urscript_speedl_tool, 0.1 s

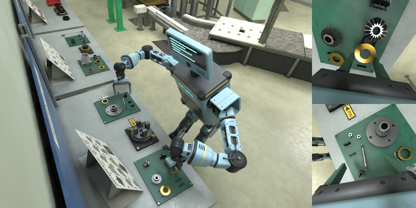R -215 1062 1223, 12 88 -46, -96 -1 -27, 110. L 162 1083 577, 5 99 -14, 86 3 51, 55. Base. Camera 1134, 3 69 72, 100 -5 0

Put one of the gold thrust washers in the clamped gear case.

speedl(in_tool([0.000, 0.000, 0.000, 0.00, 0.00, 0.00]), a=5) # right
rq_move(0) # right
speedl(in_tool([0.207, -0.022, -0.095, 0.24, 0.13, 0.00]), a=5) # left
rq_move(141) # left
set_base([0.000, 0.000, 0.00])
